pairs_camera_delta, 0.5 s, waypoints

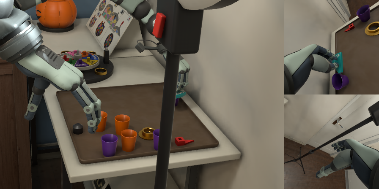R -121 35 708, -6 90 44, 99 10 -6, 81, tips 13 -10 103, 18 89 104, 3 90 105, -11 90 102. L 101 -21 1454, -8 89 44, -78 -33 53, 4, tips 12 -30 104, 20 -48 105, 5 -47 104, -8 -35 48. Base. Camera 707, 6 -90 -44

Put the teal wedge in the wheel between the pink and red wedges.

R: position x=+0 y=-1 z=+1 rotation rx=+0.1 ry=+0.0 rz=+0.0 | L: position x=-80 y=-43 z=+56 rotation rx=+5.0 ry=-38.5 rz=-17.2 grip=-4 thumb thumb_x=+2 thumb_y=-13 thumb_z=-5 index index_x=-1 index_y=+8 index_z=-3 middle middle_x=+0 middle_y=+5 middle_z=-3 ring ring_x=+0 ring_y=+0 ring_z=+0 | base forward=+0 left=+0 turn_left=+0.0
